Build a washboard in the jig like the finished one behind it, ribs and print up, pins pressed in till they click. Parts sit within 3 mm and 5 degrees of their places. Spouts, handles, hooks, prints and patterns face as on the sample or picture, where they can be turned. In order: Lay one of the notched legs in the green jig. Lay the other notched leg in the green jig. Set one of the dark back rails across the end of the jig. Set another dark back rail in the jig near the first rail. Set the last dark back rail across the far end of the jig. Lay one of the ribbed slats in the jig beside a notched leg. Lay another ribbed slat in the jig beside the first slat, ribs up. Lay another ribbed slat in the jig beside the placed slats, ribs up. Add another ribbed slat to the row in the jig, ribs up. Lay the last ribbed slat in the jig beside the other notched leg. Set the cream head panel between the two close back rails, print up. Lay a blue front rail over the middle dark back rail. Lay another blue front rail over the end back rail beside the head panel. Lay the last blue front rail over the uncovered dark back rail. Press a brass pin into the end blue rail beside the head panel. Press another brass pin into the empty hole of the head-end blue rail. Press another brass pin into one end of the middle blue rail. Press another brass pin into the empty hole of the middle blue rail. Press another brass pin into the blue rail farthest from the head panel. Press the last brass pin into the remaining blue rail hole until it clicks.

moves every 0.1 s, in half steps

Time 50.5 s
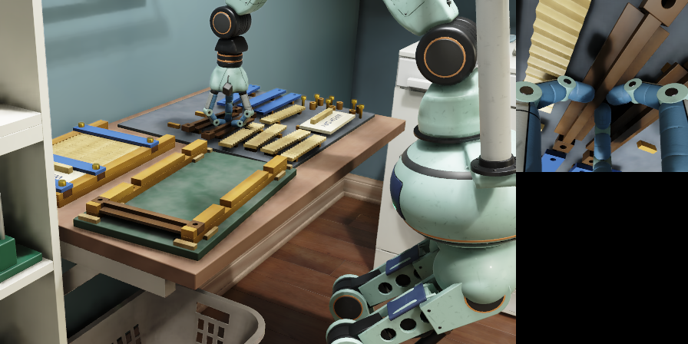C522 R488632644500600499414500551014t500483632i511508632m488508632e538504616

R500486500
R499470494500502500500
R496456471499512502500
R491452443497522500500
R485464416496532499500
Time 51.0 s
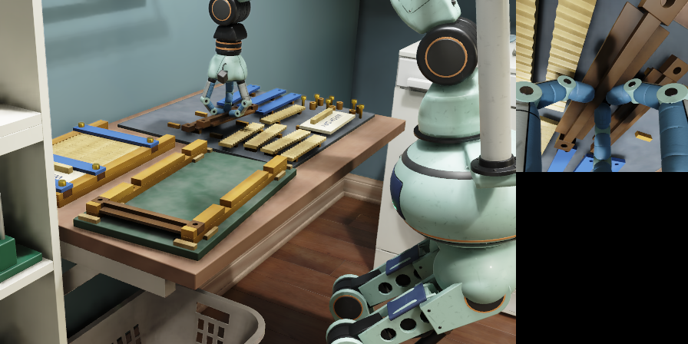C522 R486622635500600498421501561013t500483632i510507632m488508632e542499612

R482480397494540501500
R482492390494542501500
R483498388494542501500
R481500387494542501500
R481500387493542500500
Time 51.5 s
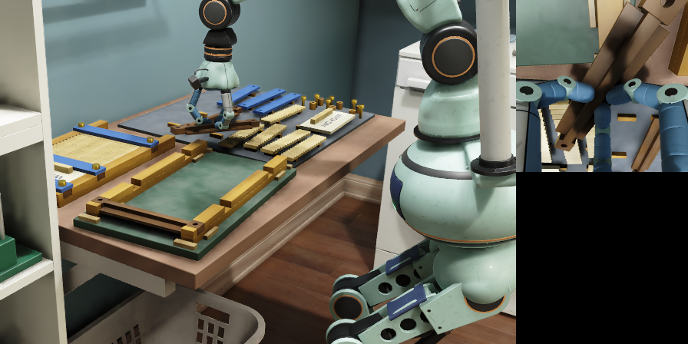C522 R481621605498600495450503587013t500483632i510507632m488508632e542496600

R482500390493542500500
R481500387493544500500
R481500387493544500500
R481500387491544499500
R481500387491542499500
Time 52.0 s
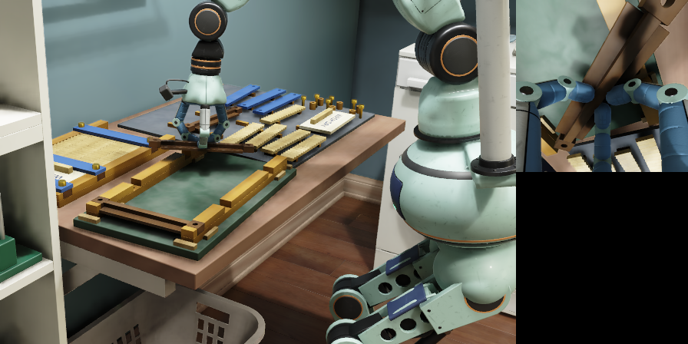C522 R476621574496599490489509599013t500483632i510507632m488508632e540498589

R483500388491542499500
R481500387492544497500t500503499i500498499m499498499
R481500387492544497500
R482502393491542499500
R485504399491538499500
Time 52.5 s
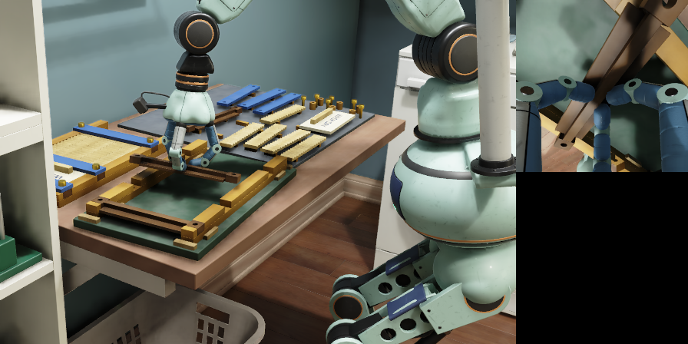C522 R471621543493599486529515595014t500483632i511507632m487507631e536502577

R487506420494530498500
R490508442494522498500
R496510468496514499500
R498510489
hold
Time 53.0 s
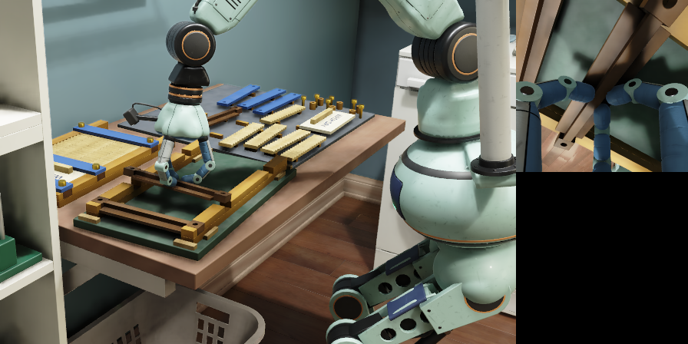C522 R469623532492598484542517589014t500483632i511507632m487507631e534506571

hold
hold
R500504503498498496500
R499506502497498493500
R499506502
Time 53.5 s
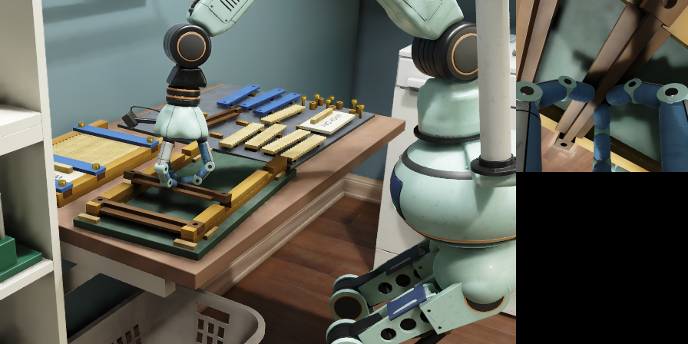C522 R469624533495598483542517589014t500483632i511507632m487507631e532507571

R499506502498500499500
R500506503
R500506503501500498500
R500506500511500495500
R500508497518500491500
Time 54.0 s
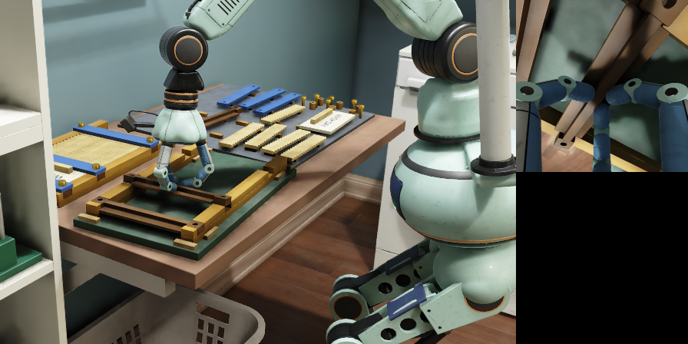C522 R469626533497599486542514590014t500483632i511507631m487507631e531509570

R500512497520500492500t500502499i499498499m502499500
R500516497516500494500
R498510499509500497500
R500504500
hold
hold
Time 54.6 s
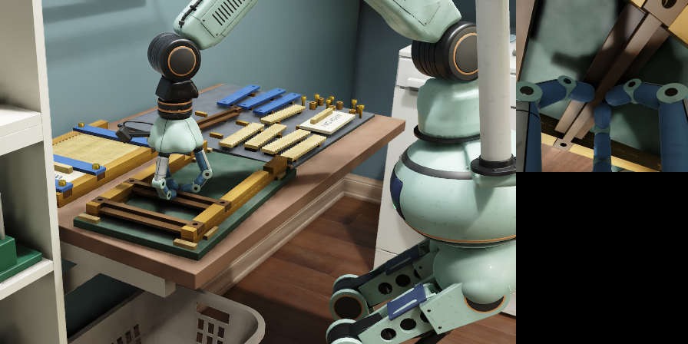C522 R469628533502600498543501590013t500483632i510507631m489507632e529513566

R500502500i500499500
Rt500501500m500499500
Rt500499500i501501500m499501500
Rt500497500i503502500m497502500
R500490500t500497500
R500478503500498500500t500499500i501500500m499500500
R502472526500492500500t500498500i504502500m496502500
R502476553500484500500t500499500i505502501m496502501
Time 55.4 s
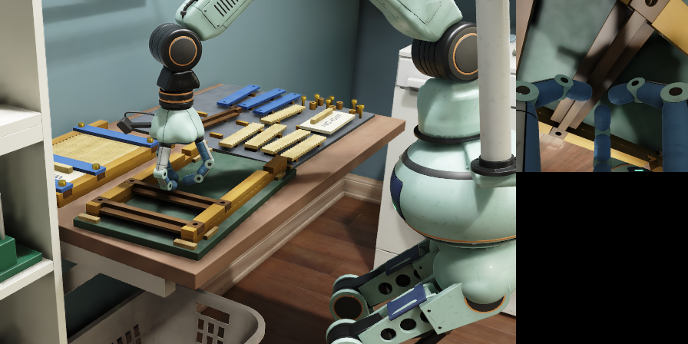C522 R469624537502600498539501592020t500480632i514509631m485509631e530511568

R504484586500472500500
R507492612500464500500
R508496622500460500500i502500501
R508498625500458503500m499500500
R509500628502458501500
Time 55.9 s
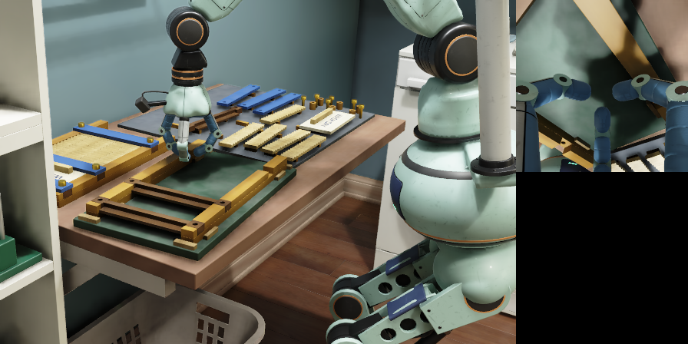C522 R471622568501600497504502600026t500479632i518510633m482511632e534503582

R508500625502460501500
R508500625502458501500
R508500625502458501500
R508500625502458501500
R508500625502458501500
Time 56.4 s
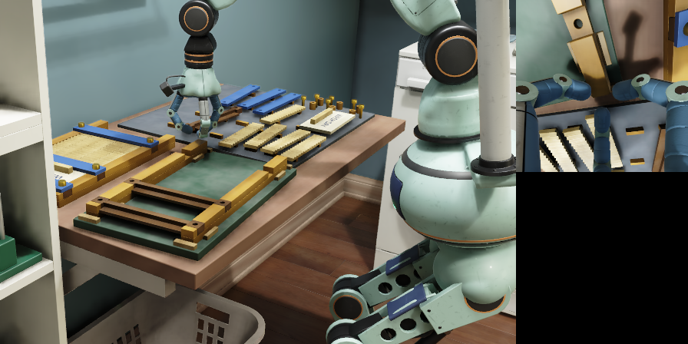C522 R474622602501600498465502594026t500479632i518510633m482511632e536501596

R507500627503458500500
R508500625503458500500
R508500625502458501500
R508500625502458501500
R507504619502460501500
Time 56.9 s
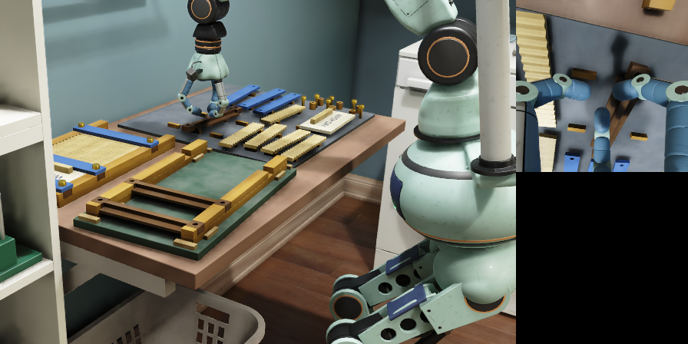C522 R476622637500600498432501573026t500479632i518510633m482511632e537503610

R507508612503464500500
R506512589503470500500
R504518564502478501500
R502518533502488501500
R500514510
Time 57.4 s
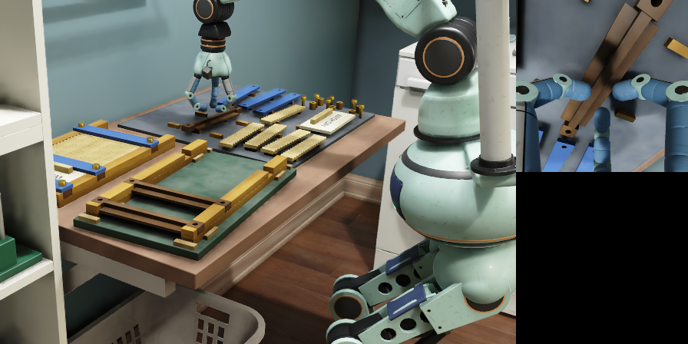C522 R477626655500600499418501557026t500479632i518510633m482511632e535509621

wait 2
R500500500
hold
R500502500
R500510500
R500518500
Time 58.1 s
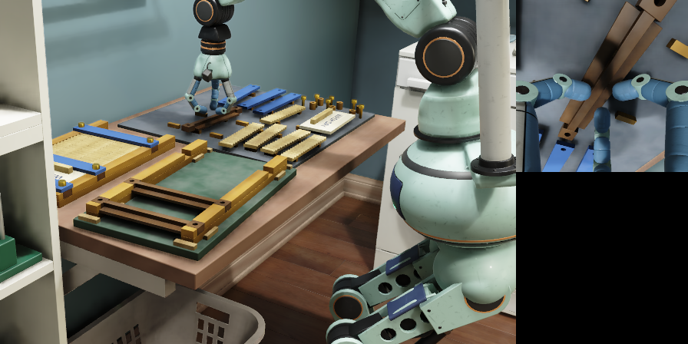C522 R477627655500600499418500558026t500479632i518510633m482511632e534510621

R497520500
R498520499t500505500i496498500m504498500
R501514498
Rt500505500i496498500m504498500
R502502501t500504500i496498500m504497500
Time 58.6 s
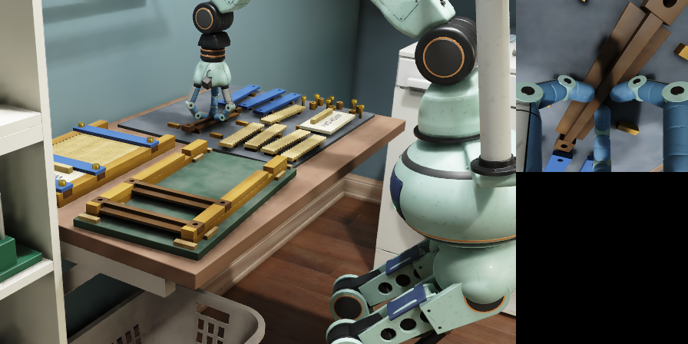C522 R477631655500600499418500558018t500483633i515509633m485509632e533512622

Rt500498500i496497500m504497500
Ri496497500m499500500
Ri496497500
Rt500502499i499499499m501499499
Rt500504499i499499498m504498498
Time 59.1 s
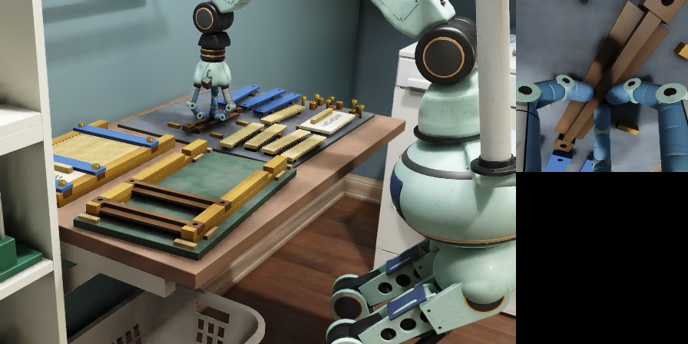C522 R477631655500600499418500558015t500482632i511507632m487508632e533512622

hold
Rm502498499
Ri499498499
hold
Ri499497499
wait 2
R500486500
R501472496500502500500
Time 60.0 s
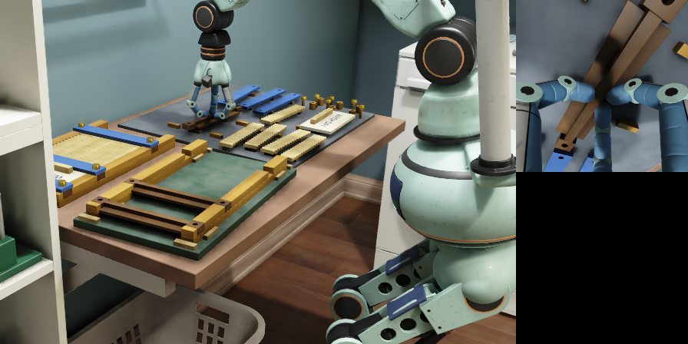C522 R477629655500600499418500558013t500483632i511507632m489508632e533511621

R504458473497514500500
R508452447497526500500
R512462420496540502500
R514480403494548501500
R514492395493552500500
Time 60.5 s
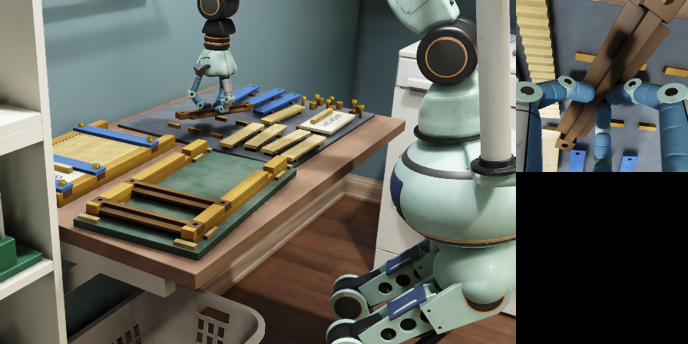C522 R480621636498600496442502581013t500483632i511507632m489508632e539502613

R515498394491552499500
R515500394490552500500
R516500397491552499500
R515498394491554499500
R516498397491552499500
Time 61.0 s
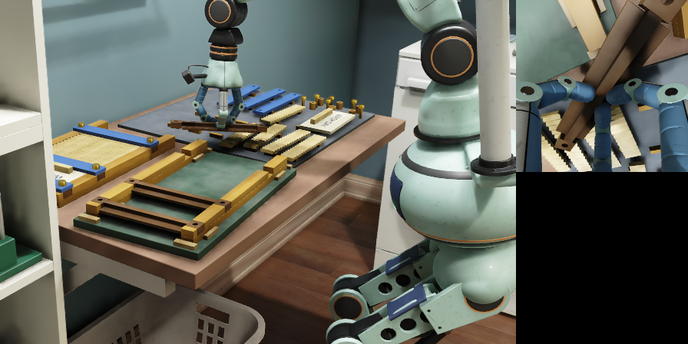C522 R484621606496599491488509599013t500483633i511507632m489508632e544495601

R515500398490552498500
R514500395490552498500
R515502398491550496500
R515504408491546496500
R511506428491538496500
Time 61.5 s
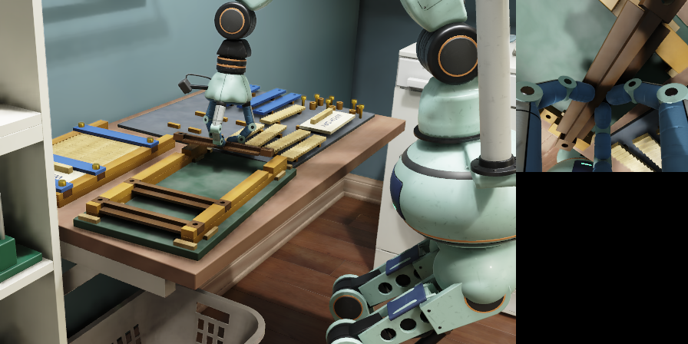C522 R488621579493599485534516593013t500483633i511507632m489508632e547493592

R507508444492528497500
R505510469496514499500
R501510491
hold
hold
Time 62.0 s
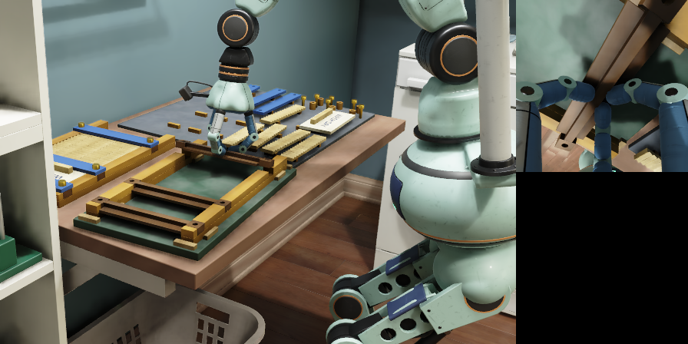C522 R489623574493598484542518589013t500483633i511507632m489508632e546493590

R500500500
hold
Ri500497499m500499500
R500504500498502499500
R500506500497502498500
R500506500
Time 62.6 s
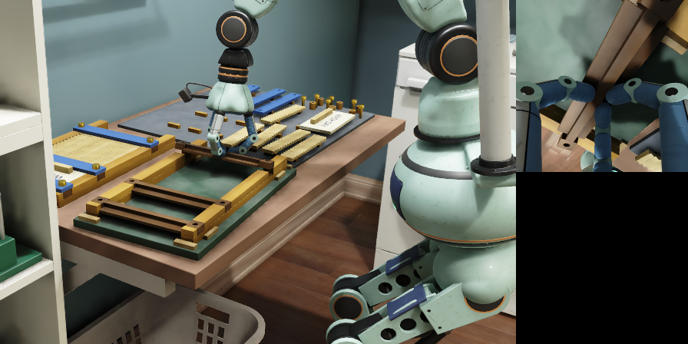C522 R489624574493598482543519588013t500483633i511507632m489508632e545494590

R500506500
R500506503
R500504503501500498500
R500504500509500494500
R500508497518500491500
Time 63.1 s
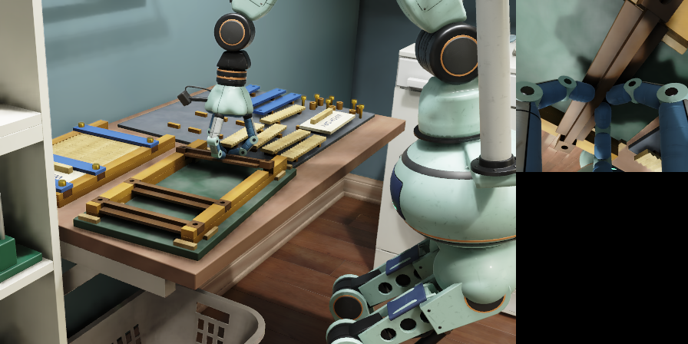C522 R489626574496599487544514589013t500483633i511507632m489508632e543495590

R499514494520500492500
R498518496516500494500
R498514499509500497500
Rt500502500i499498500m501498501
hold
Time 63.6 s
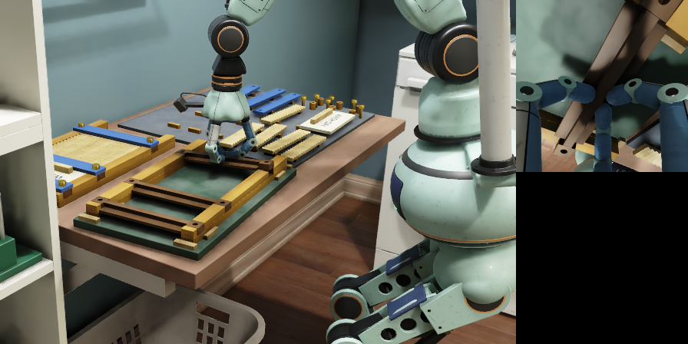C522 R489627574500600497544503590013t500483631i511508631m489508630e541497587

hold
R500506500
R500502500
R498500499500502500500
hold
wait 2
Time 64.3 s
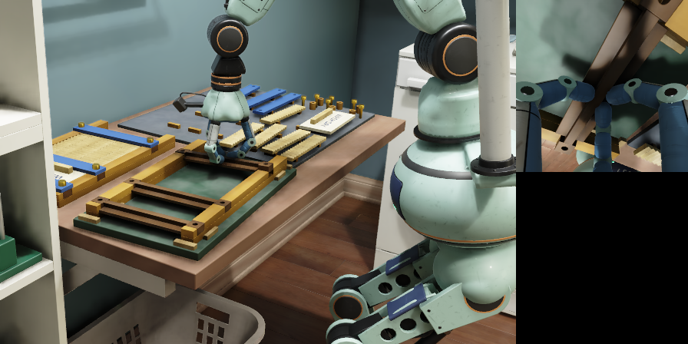C522 R489627574500600497545503589013t500483633i511507632m490508632e541497586

R500500500
hold
R500502500
R500506500502500504500
R503510500503500507500
R503506500501500506500
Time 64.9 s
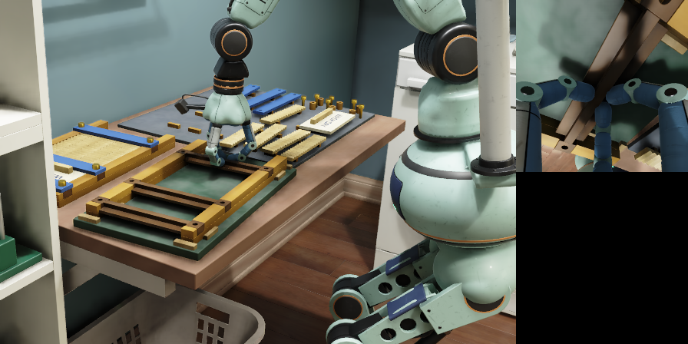C522 R489628574497600498545503589013t500483633i510507632m490508632e541497586

R500502500500500503500
hold
Ri500498499m501498498
Rt500502499i500499499m501498499
R500502500t500501500i500499500m500499500
Rt500499500i501501500m499501500
R500502500t500496500i503502500m497502500
R500500500t500495500i504502500m496502500
R500490500
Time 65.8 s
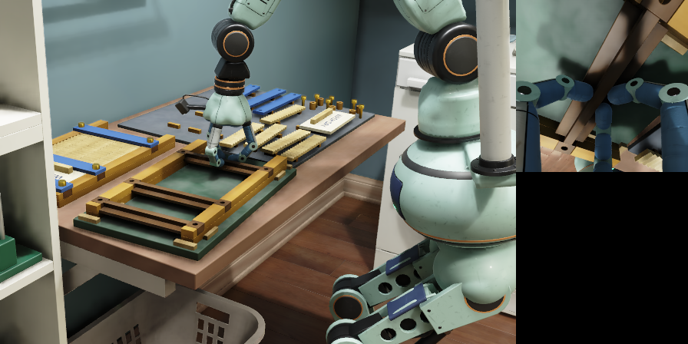C522 R489628574497600498545503589018t500480633i513509632m488509631e541497586

R502478504500498500500t500495500i506503500m493503500
R506472523500490500500t500488502i515508502m485508502
R513476548503480500500m486507503
R524484578503468500500
R533490603503458500500i505502501m495502501
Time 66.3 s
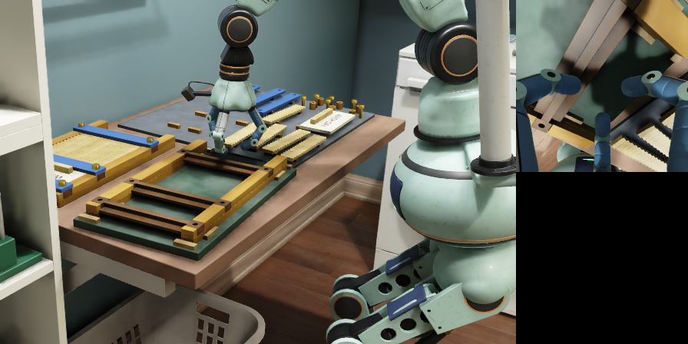C522 R491623581497600499535502594046t500468635i526516634m474516634e547492590

R536494616503454500500
R535498614501452498500
R537500618502450497500
R537502618504452498500
R537502618503450500500
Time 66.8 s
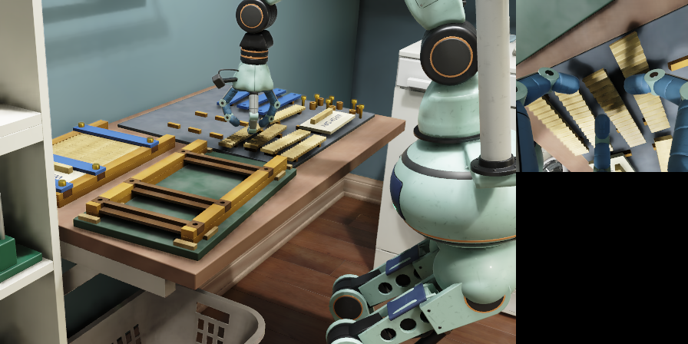C522 R502622616498600498487502599051t500466635i529517634m471517634e552490602

R537500618503450500500
R537500618504452498500
R537502618504452498500
R535502617504450498500
R535502614504452498500
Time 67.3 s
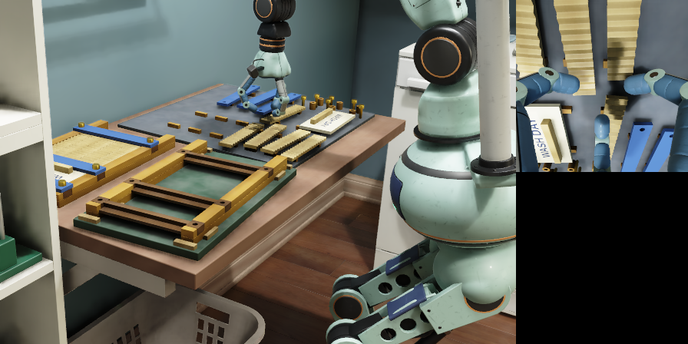C522 R512622648499600499443500582051t500466635i529517634m471517634e554492614

R536506610501454498500
R532512605501456498500
R524520580503466500500
R517526556503476500500
R508522527503488500500
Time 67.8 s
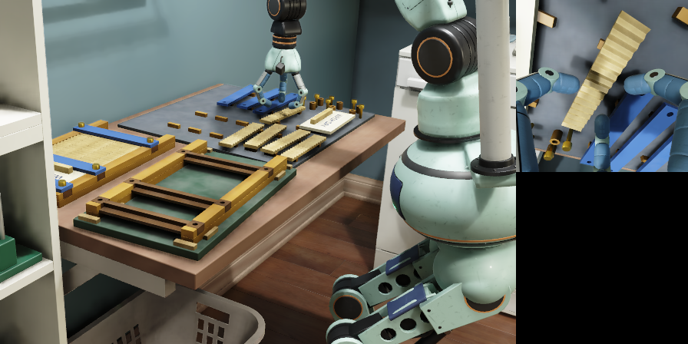C522 R520626672499600499419500558051t500466635i529517634m471517634e553497627

R501516508501496498500
hold
hold
hold
R500508500
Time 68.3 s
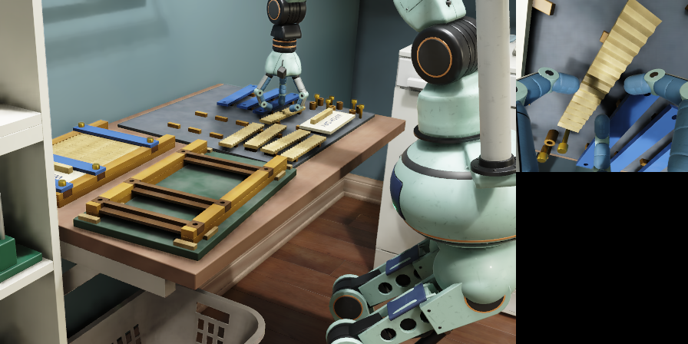C522 R520628673500600499418500557051t500466635i529517634m471517634e552499629

R498514499
R500516497
R501512498
R500506500
R500502500
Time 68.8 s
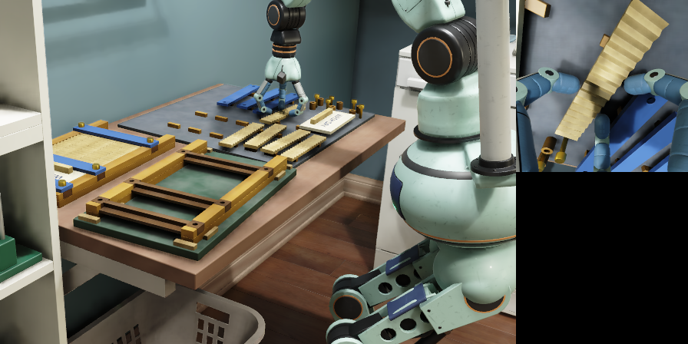C522 R520631673500600499418500557051t500466635i529517634m471517634e551500630

hold
Rt500507498i495497498m505497498
Rt500513498i490494498m510494498
R500502500
Rt500499498i500499498m500499498
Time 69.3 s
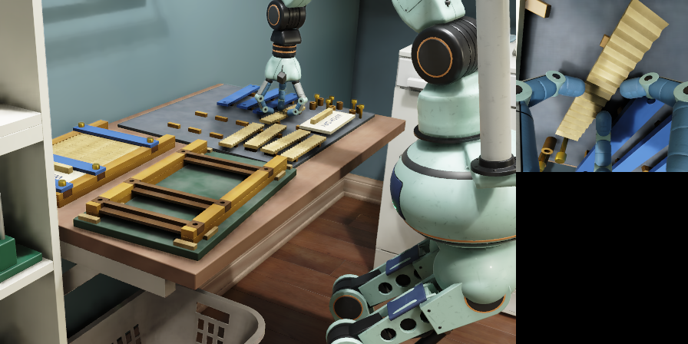C522 R520631672500600499418501557039t500472634i523516634m477516634e551500630

Rt500499497i501498497m499498497
R499504502i502498498m498498498
Rt500505499i498496500m502496500
hold
hold
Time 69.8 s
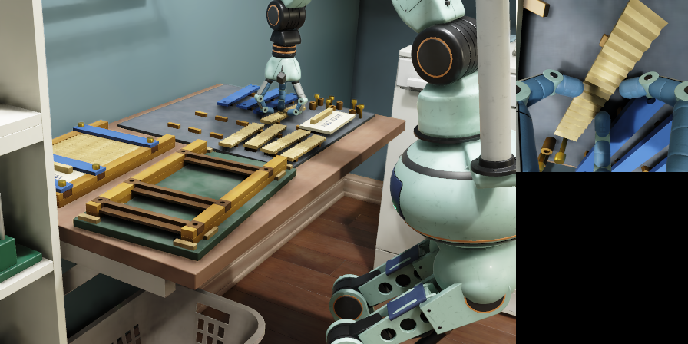C522 R520631673500600499418500557040t500471633i523514633m477514633e551500630

hold
R500504500
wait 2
R498488499
R497472493
R486456468
R469452439502498501500
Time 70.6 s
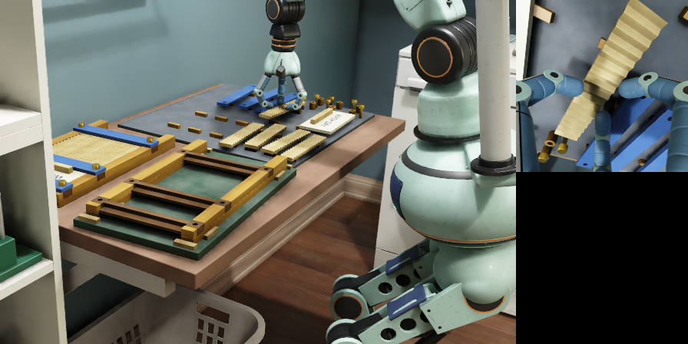C522 R519626670500600499418500557040t500471634i523514633m477514633e552497626

R455466415502496501500
R447482395500496500500
R442494387499496502500
R442498387499494502500
R442500387499494502500
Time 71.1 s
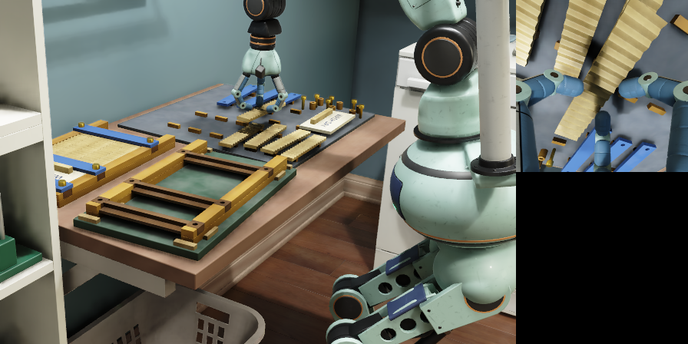C522 R505621642499600501415499553039t500471634i523514633m477514633e551492611

R441500386499496502500
R439500384499496502500
R441500386499496502500
R441500386499494502500
R442500384500494503500
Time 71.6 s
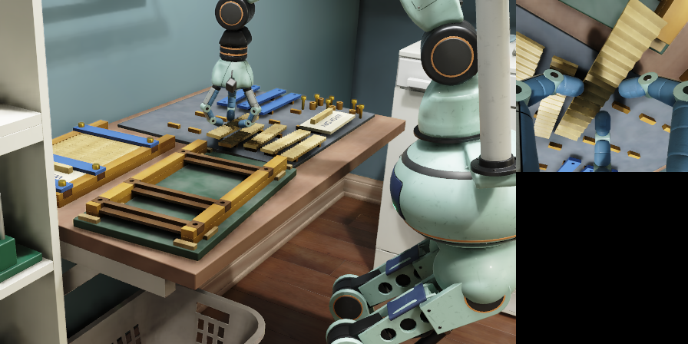C522 R489621611499600502413498550039t500471634i523514633m477514633e546494600

R442502384
R441502386498496503500
R441502386498494503500
R441500386499494502500
R445502391499496502500
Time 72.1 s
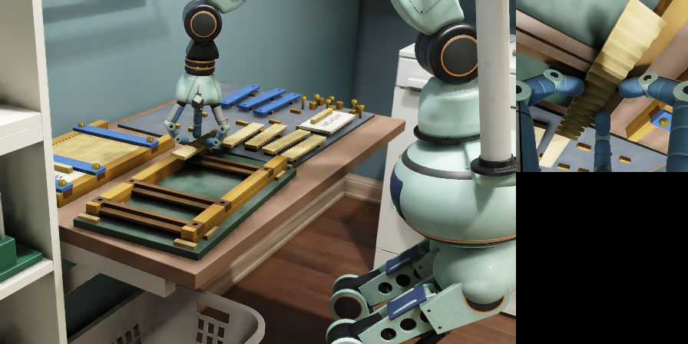C522 R472621580497600502411496546039t500471634i523514633m477514633e537500587

R449504399499496502500
R459506418
R469508437499498502500
R482508466
R492508490
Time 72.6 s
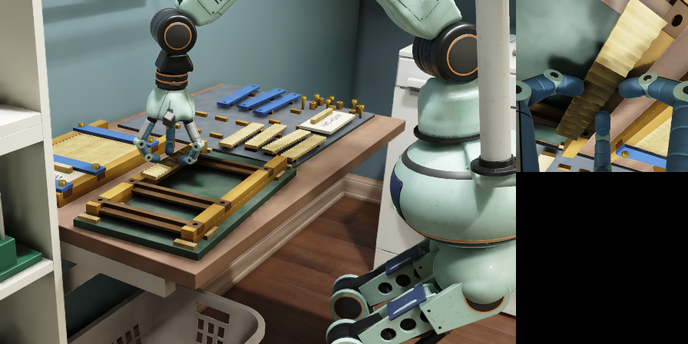C522 R462622560497600502410496544039t500471634i523514633m477514633e530508578

R498506499
hold
hold
hold
hold
R500504500500498503500
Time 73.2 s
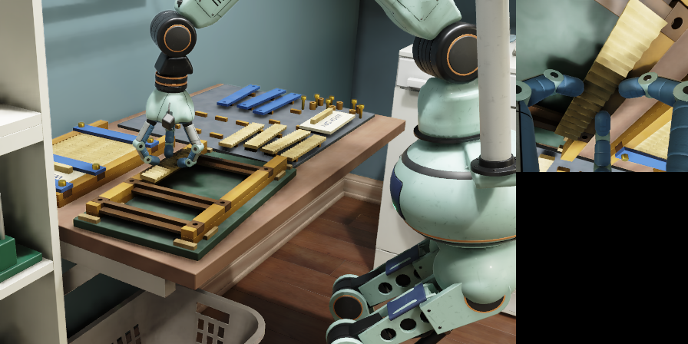C522 R462623560496600502410496544039t500471634i523514633m477514633e530508578

R500512500
R500516500
R499512502
R499508502
hold
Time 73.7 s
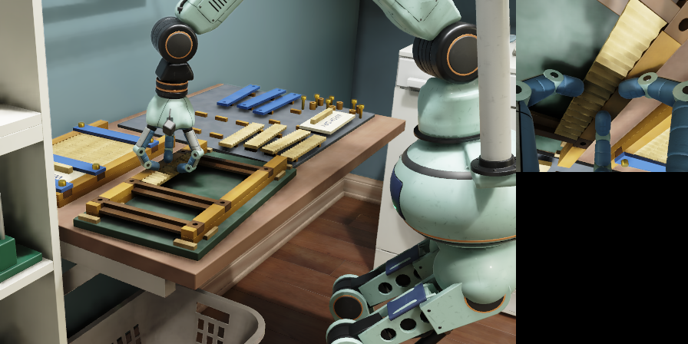C522 R462626560495600502410495543039t500471634i523514633m478514633e529509578

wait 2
R500500500t500503499i500498499m500498499
Rt500499500i499500500m501500500
R500498500t500498500i502501500m498501500
Rt500495500i504502500m496502500
R500490503t500496501i506503501m494503501
R506484509m495502502
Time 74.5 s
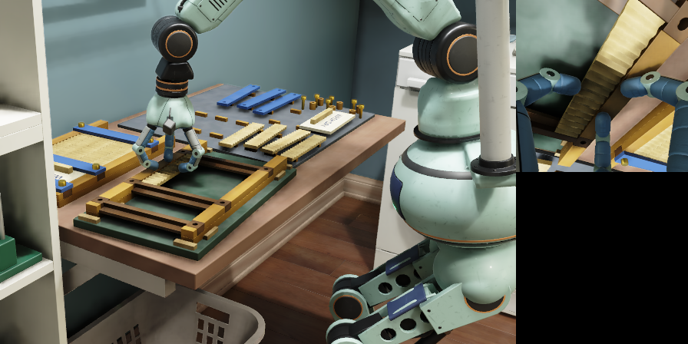C522 R462625560495600502410495543046t500467634i526516633m475516633e530509578

R522484532
R539486559500500497500i502500501m498500501
R555492582
R563496598
R569498604500502497500
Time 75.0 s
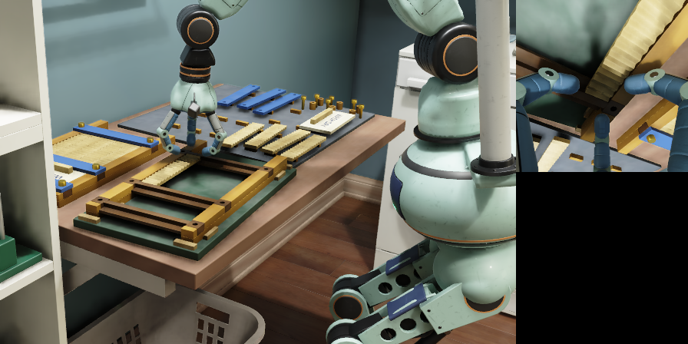C522 R474622577496600501410496543051t500466635i529517635m471517635e538500587

R571498605
R569500604501500496500
R569500604
R569500604500500497500
R570500602501500496500
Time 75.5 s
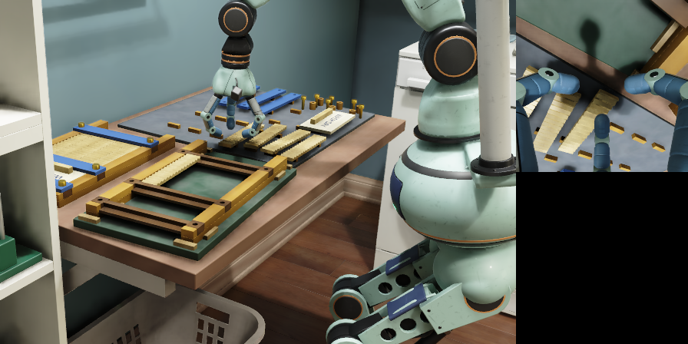C522 R493622606498600500410498543051t500466635i529517635m471517635e548492598

R568504601501500496500
R562510592
R549520573500500497500
R535526551
R517524529
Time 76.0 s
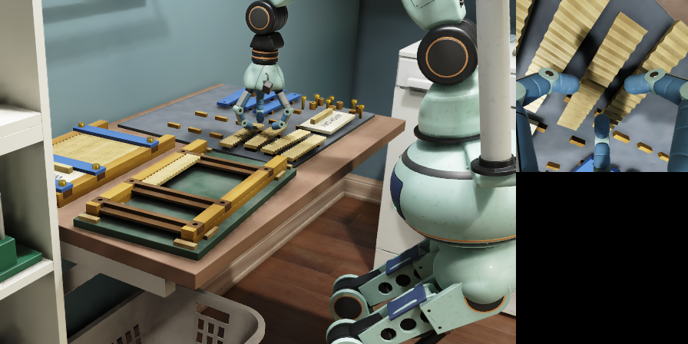C522 R508626628500600499410500543051t500466635i529517635m471517635e551491607

R505516511
R500508500
hold
hold
hold
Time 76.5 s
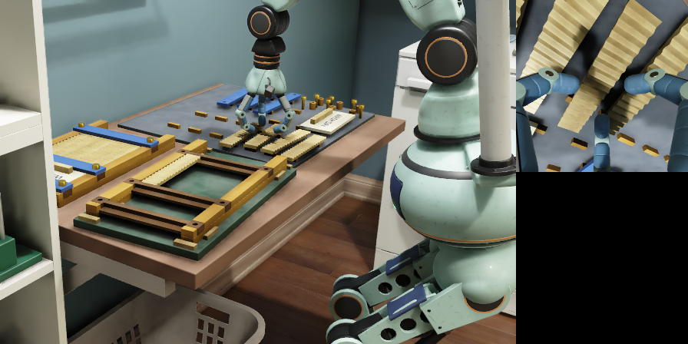C522 R509628629500600499410500543051t500466635i529517635m471517635e550492608

R500506500
R500512500
R500516500
R500514500
hold
